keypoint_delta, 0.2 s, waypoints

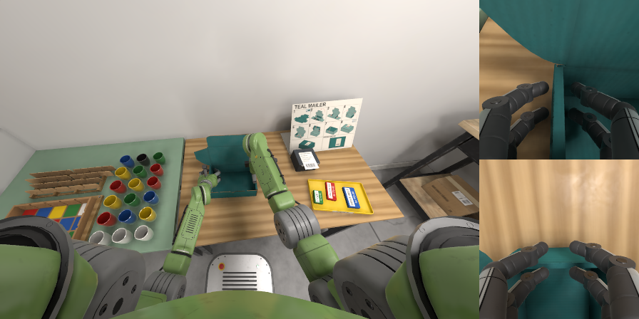R 92 705 406, 13 99 2, 5 1 -100, 25, tips 18 -20 147, 18 21 147, -18 20 146, -18 -21 147. L -153 760 451, 1 62 78, 100 -7 4, 24, tips 19 20 147, 18 -20 146, -18 -21 147, -18 20 146. Base. Head 0 54. Camera 801, 0 81 58, 100 0 0

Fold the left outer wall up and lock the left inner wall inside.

R500509500502501501502500492t500501500i500500500m500506503r500500501 L500512497495497505486491504t500500500i500500500m500500500r500500500 B500500500
